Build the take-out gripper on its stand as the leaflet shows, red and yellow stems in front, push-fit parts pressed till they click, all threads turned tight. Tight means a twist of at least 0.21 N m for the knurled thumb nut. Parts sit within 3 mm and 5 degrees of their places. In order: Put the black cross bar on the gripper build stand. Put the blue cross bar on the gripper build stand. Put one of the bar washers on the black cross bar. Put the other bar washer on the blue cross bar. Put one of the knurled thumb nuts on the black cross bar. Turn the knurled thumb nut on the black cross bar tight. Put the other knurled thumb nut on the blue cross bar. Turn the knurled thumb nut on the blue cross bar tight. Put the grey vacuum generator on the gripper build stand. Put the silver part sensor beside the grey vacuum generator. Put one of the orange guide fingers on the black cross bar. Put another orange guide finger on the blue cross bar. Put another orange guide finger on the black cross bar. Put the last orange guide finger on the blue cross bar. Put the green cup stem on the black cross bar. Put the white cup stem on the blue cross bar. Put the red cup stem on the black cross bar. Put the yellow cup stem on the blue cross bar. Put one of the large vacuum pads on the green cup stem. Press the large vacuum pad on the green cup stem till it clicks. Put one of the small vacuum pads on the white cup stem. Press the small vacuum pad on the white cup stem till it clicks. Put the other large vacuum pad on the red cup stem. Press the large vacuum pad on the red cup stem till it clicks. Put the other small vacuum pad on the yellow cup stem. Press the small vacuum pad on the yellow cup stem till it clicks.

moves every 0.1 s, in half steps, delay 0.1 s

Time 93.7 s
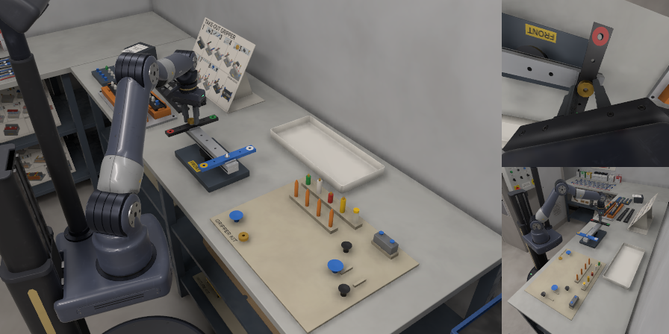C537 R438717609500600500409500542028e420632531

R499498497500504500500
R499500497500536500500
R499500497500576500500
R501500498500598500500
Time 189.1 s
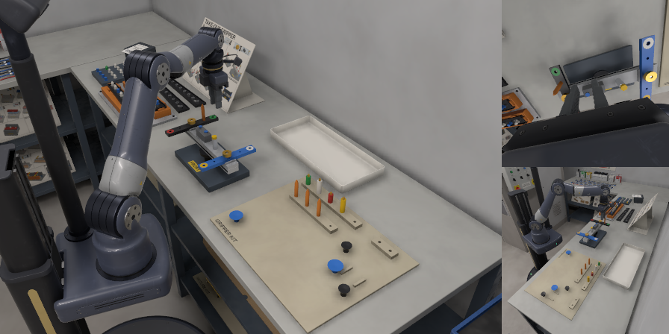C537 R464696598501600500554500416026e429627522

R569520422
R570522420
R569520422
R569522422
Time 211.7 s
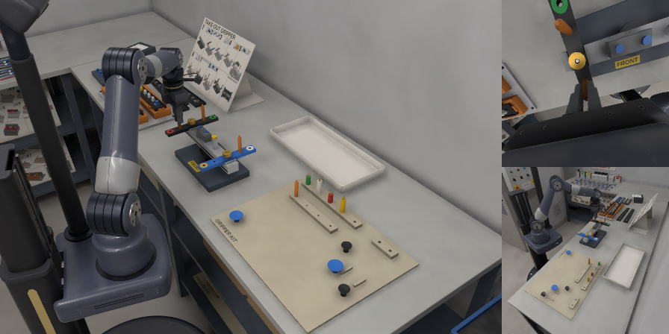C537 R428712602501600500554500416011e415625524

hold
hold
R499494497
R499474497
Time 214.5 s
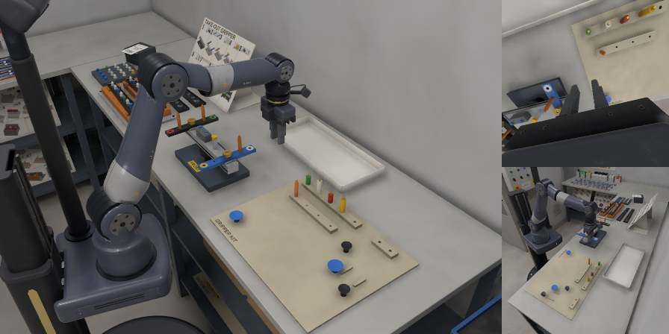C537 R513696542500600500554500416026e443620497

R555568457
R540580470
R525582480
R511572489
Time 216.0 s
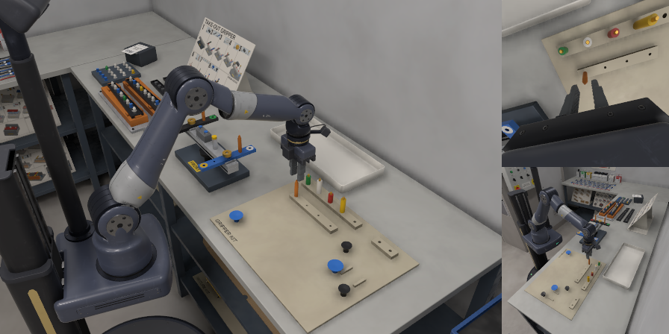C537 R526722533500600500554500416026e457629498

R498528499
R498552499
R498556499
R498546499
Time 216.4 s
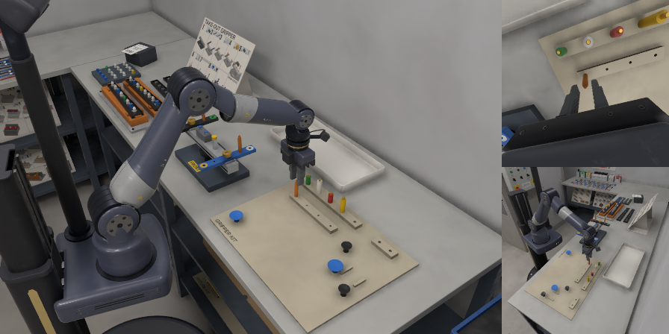C537 R526728533500600500554500416026e459631499

R499524497500498500500
hold
R499498497500500500500
hold
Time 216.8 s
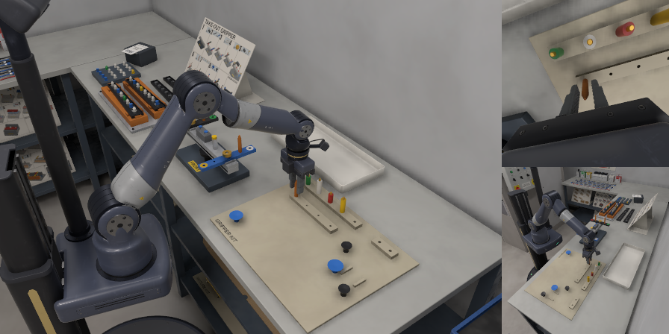C537 R526734533500600500554500416026e462633500

R498498499500500500474
hold
hold
hold
hold
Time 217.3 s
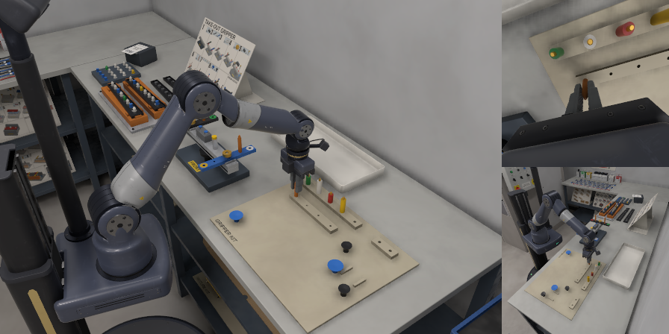C537 R526734533500600500555500416012e462633500

hold
R499496497
R499480497
R494460500
R476450506
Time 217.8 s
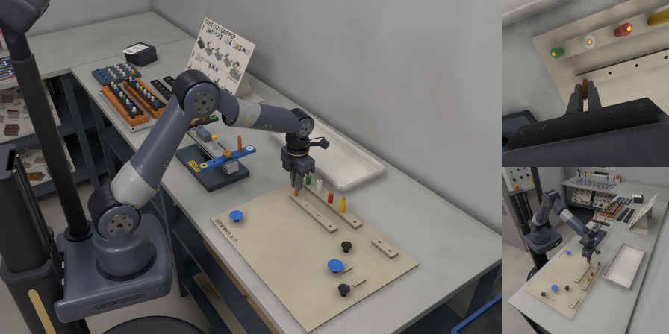C537 R525732533500600500554500416011e461632499

R455450510
R434450515
R419446520
R414448522
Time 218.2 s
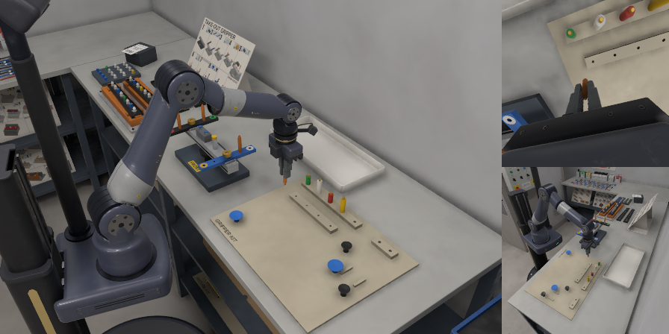C537 R514721536500600500554500416011e452625498

R412452522
R412454522
R411452523
R412454522
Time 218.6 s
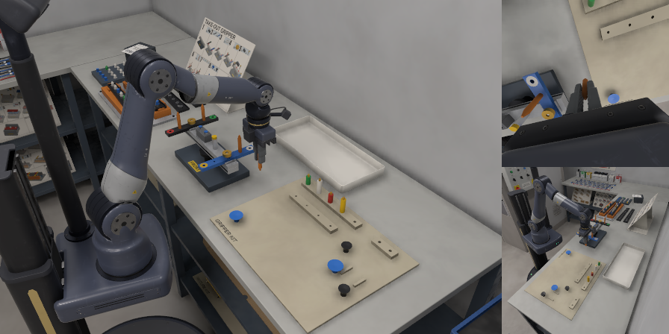C537 R495710541501600500554499416011e437617495

R410456521
R410460523
R407468524
R412488522
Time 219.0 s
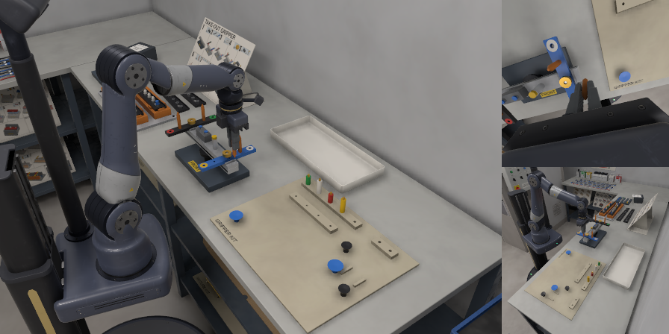C537 R476702546501600500554499416011e424612490

R424510520
R452528513
R477534504
R494524500
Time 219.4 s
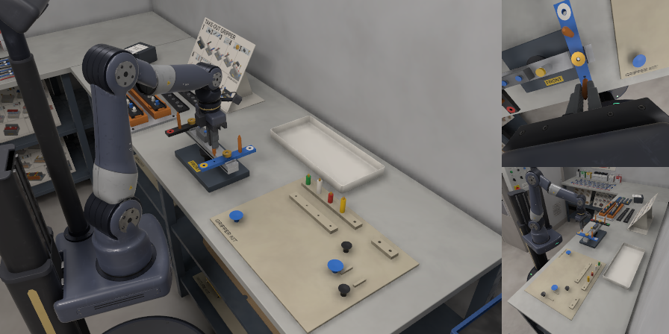C537 R462705550501600500554499416011e418610488

R498508499
hold
hold
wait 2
R503500497
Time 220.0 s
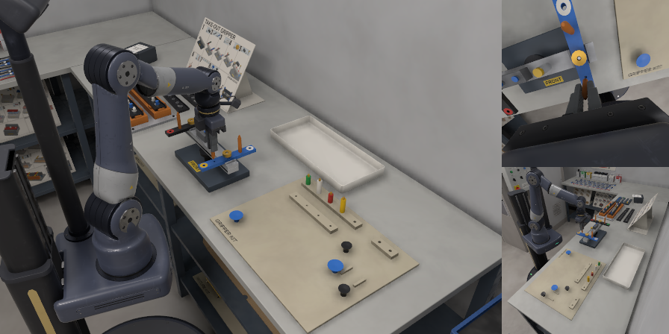C537 R461707550500600500554500416011e418610489

hold
hold
hold
R499502497
R499506497
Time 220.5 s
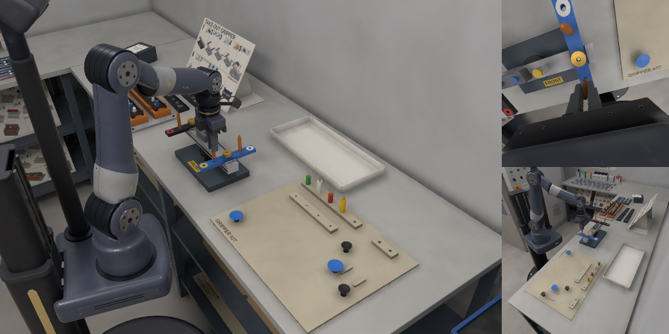C537 R462707550500600500554500416011e418610489

R501510498
R500510500
R500510500
R499510497
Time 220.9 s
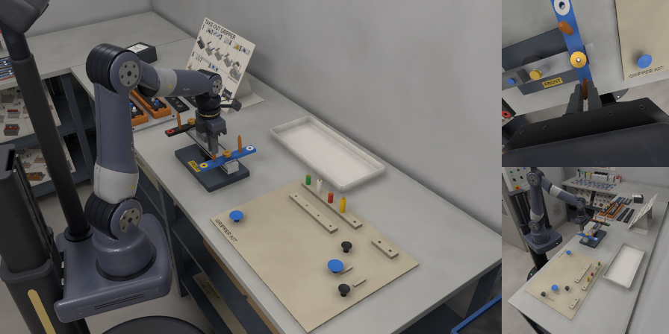C537 R462709550500600500554500416011e419611490

R499510497
R499512497
R501510498
R501510498
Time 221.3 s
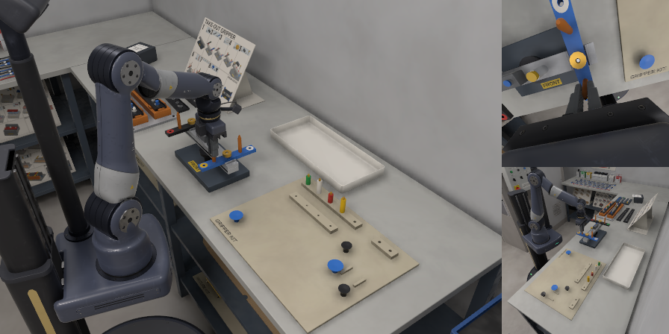C537 R461711550500600500554500416011e419611491

R501516498
R501520498
R501498498
hold
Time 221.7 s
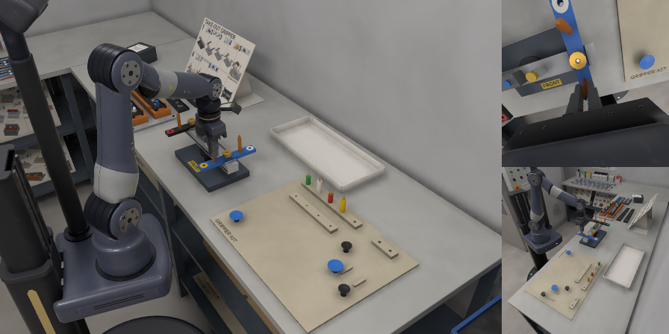C537 R462712550501600500555500416011e420611491

hold
hold
hold
hold
R499496497
R499494497
hold
hold
R499498497
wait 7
R499498497500500500519
hold
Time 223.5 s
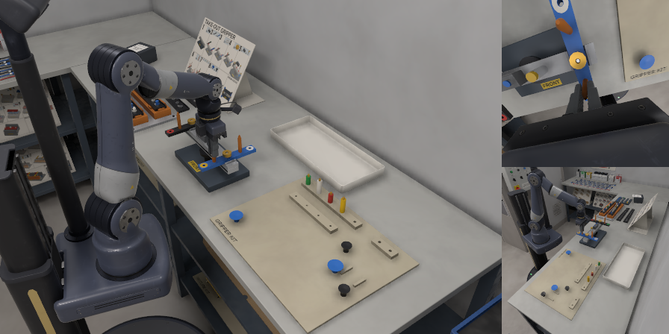C537 R462712550501600500554500416011e419611491

hold
R501500498
hold
hold
R501494498
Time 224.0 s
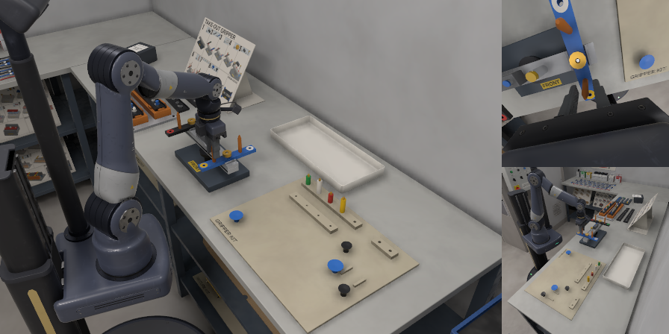C537 R462712550501600500555499416030e419611491

R501474498
R501456498
R499452497
R505454498
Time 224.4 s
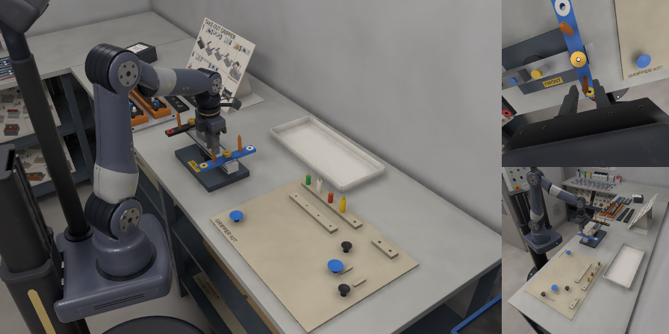C537 R462708550501600500554499416030e418610489

R529456496
R557464497
R583492496
R597518495
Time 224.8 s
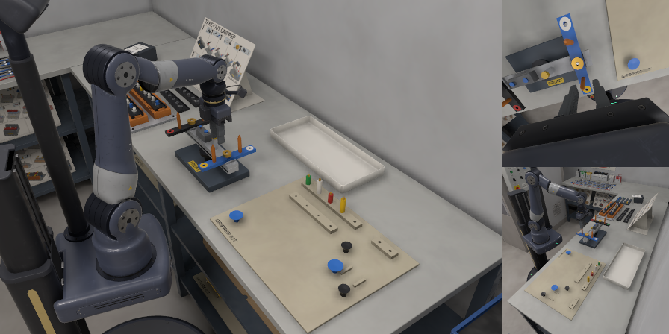C537 R468697550500600500554500416030e419610488

R598534496
R598542496
R597544495
R595544494
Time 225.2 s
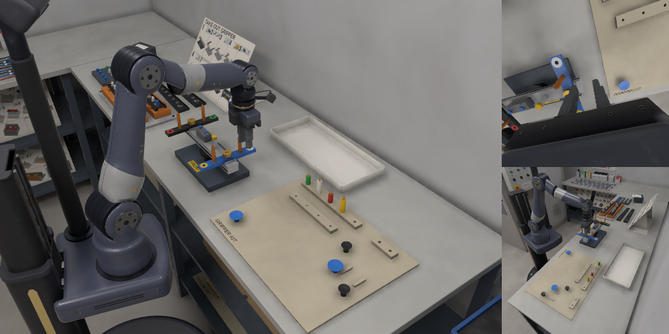C537 R487702549500600500554500416030e432615496

R594544496
R594546496
R597548495500502500500
R595546494
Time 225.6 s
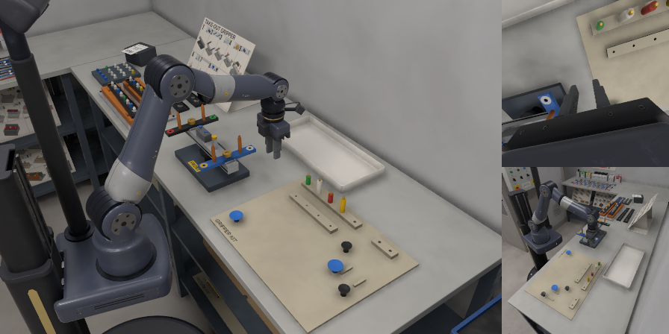C537 R511714549500600499554500416030e448625502

R589548496
R581548495
R562544496
R540534496
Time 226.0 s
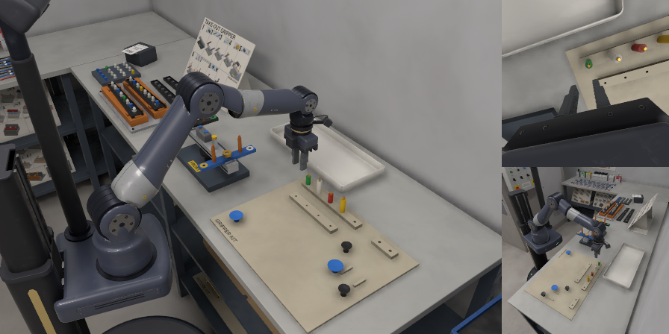C537 R531724548499600499554500416030e464639507

R518518498
hold
R500498500
hold
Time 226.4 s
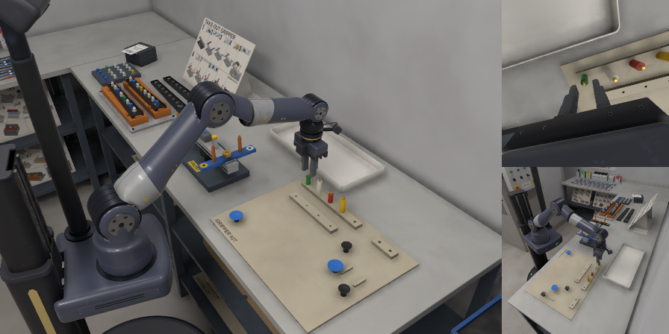C537 R537729548499600499554500416030e468644508

hold
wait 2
R496498499
hold
hold
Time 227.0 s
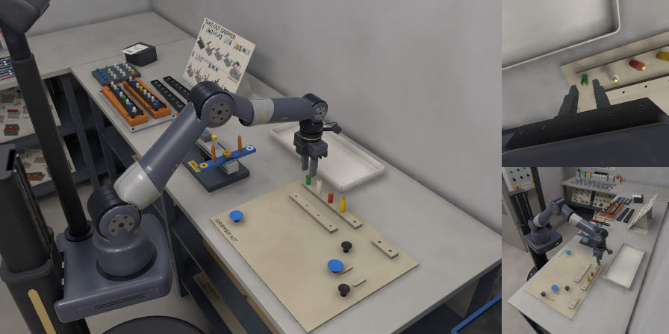C537 R536729548499600499554500416030e468644508

R499500497
R498518499
R500538500503500499500
R500542500
R499534497
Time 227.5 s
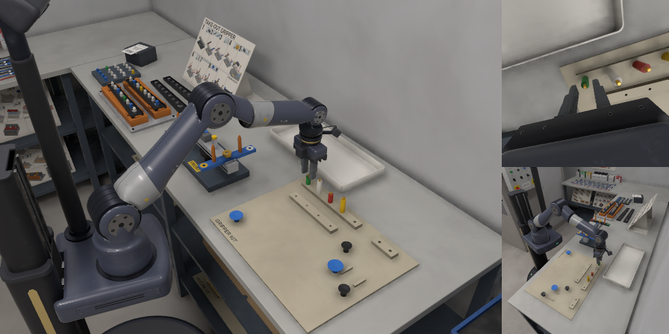C537 R536734549500600500554500416030e469645508

R498518499
hold
hold
R499498497
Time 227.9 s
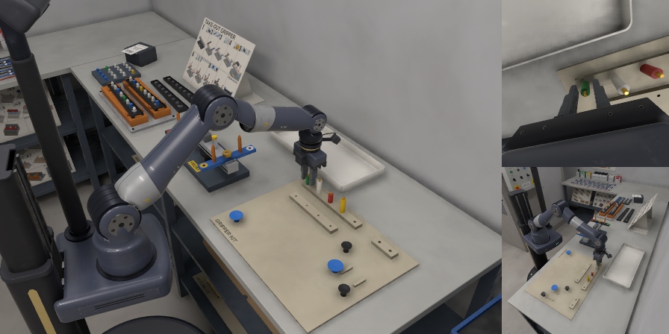C537 R537738549500600500554500416030e470647509

R499498497500498500470
hold
hold
hold
R499496497
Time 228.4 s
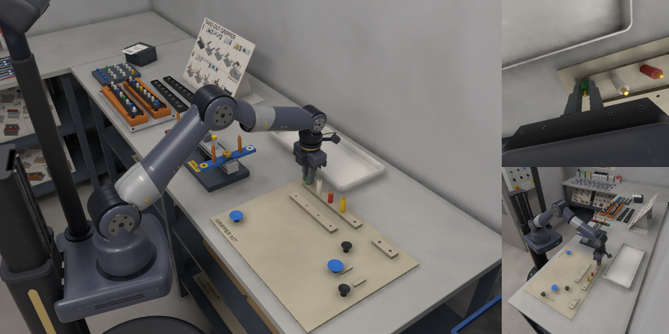C537 R537738549500600500555500416015e470647509

R499480497
R496460500
R482448514
R465448529
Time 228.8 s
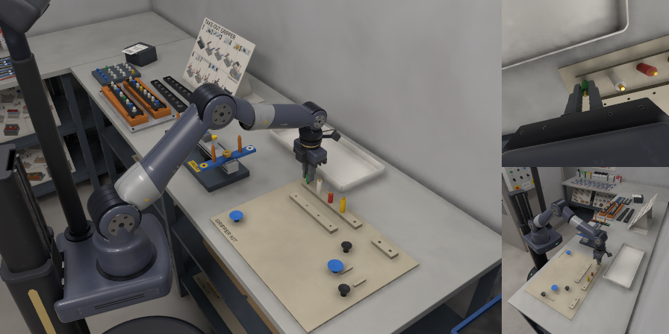C537 R536734549500600500554500416015e469645508

R446452545
R433460556
R427466561
R425472565
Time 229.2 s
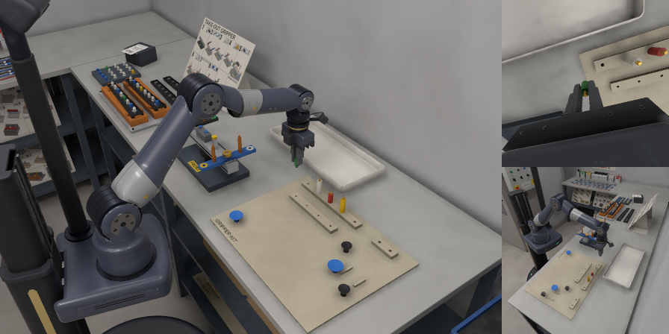C537 R525724558500600500554500416015e461639511

R423476564
R426476563
R423476566
R423478566
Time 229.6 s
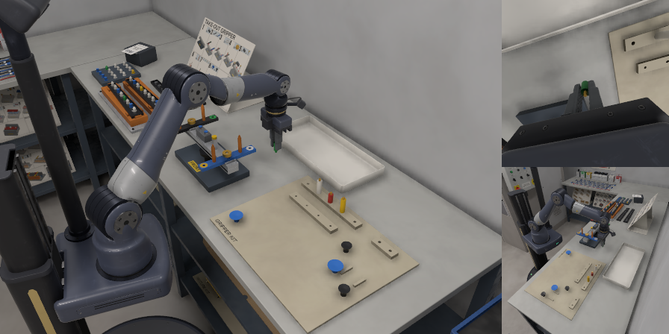C537 R511720571500600500554500416015e452635516

R423478564
R423476564
R423476564
R423478564
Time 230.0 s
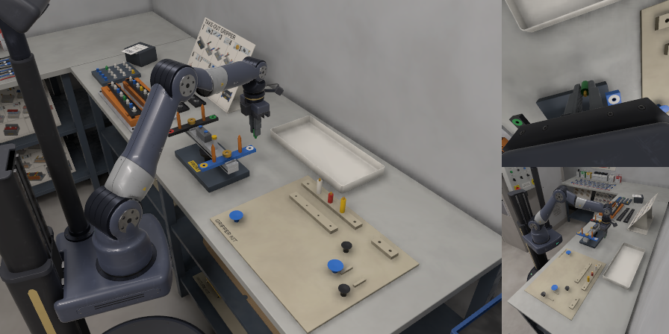C537 R493714588500600500554500416015e444634522

R423480564
R423480564
R423480564
R425484565
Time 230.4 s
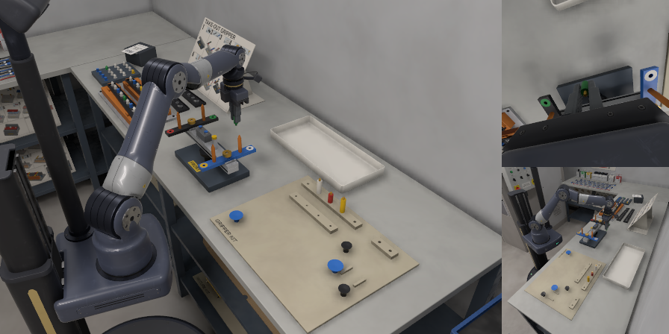C537 R476710602500600500554500416015e437636529

R428490562
R433500556
R450512541
R469520524
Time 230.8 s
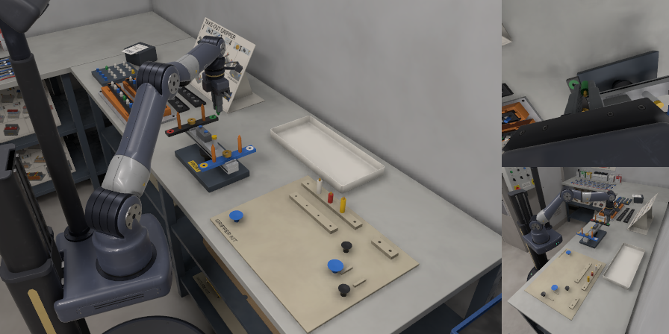C537 R460708617501600500554500416015e431642538

R485516511
hold
hold
hold
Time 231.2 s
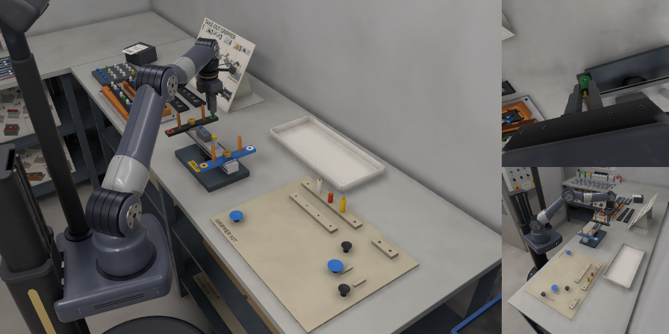C537 R456711620500600500554500416015e429645540

hold
hold
hold
R501498496
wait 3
R498500499
R497504501
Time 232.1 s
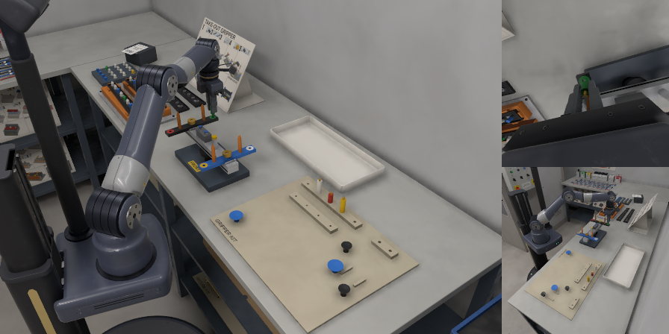C537 R456711620500600500554500416015e429644540

R497508501
R498510499
R499510497
R500510496
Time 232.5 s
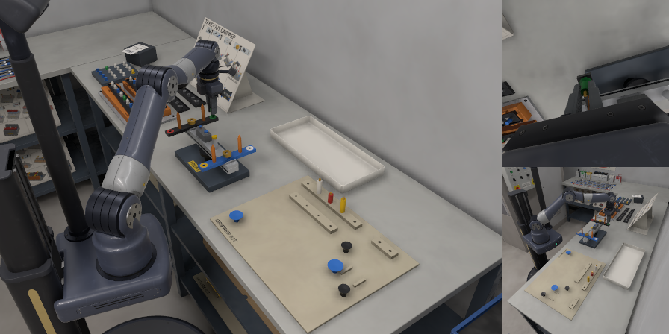C537 R456713621500600500554500416015e429645541

R499512497
R499508497500500500500
R499508497
R499514497
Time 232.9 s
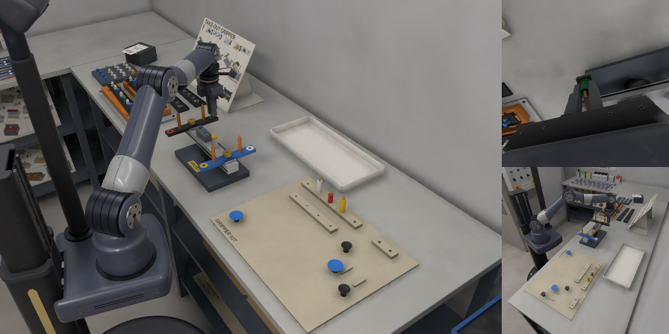C537 R456715620500600501554500416015e429645541

R499518497
R499524497
R501498498500500500500
hold
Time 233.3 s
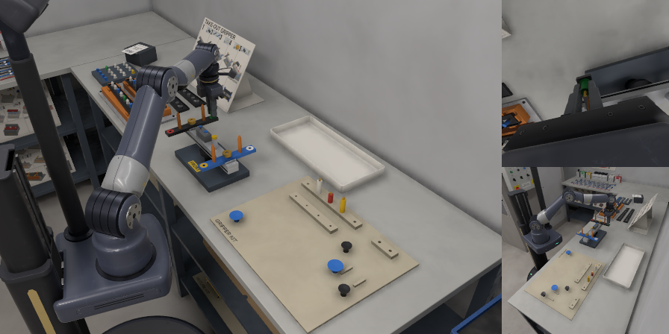C537 R456715621501600501554500416015e429646541

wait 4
R499496497
R499494497
R499494497499500502500
hold
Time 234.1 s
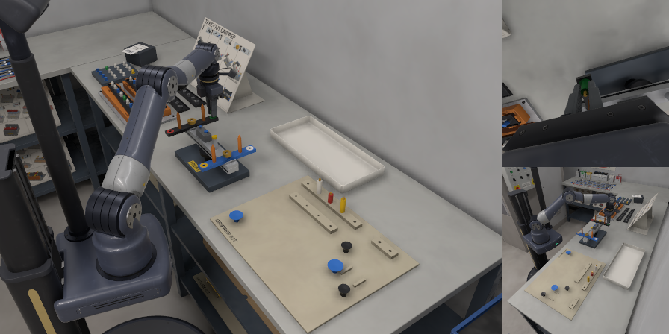C537 R456715621501600500554500416015e429645541

hold
R499498497500500500500
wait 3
R499498497500500500516
hold
hold
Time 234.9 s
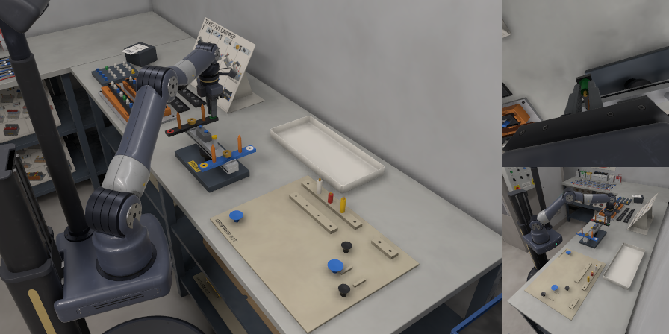C537 R456715621501600500554500416017e429646541

hold
R499498497
R499484497
R501468498
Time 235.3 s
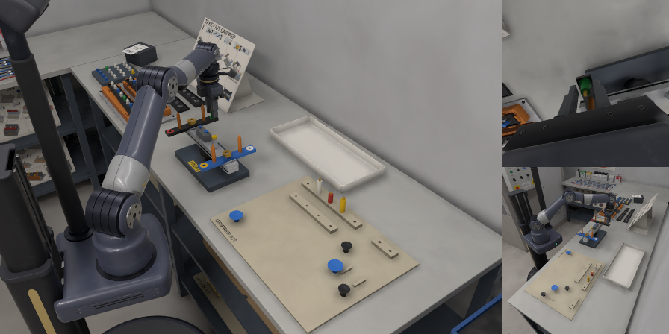C537 R456715620501600500554500416031e429646541

R501460498
R501460496
R513456484
R530450467
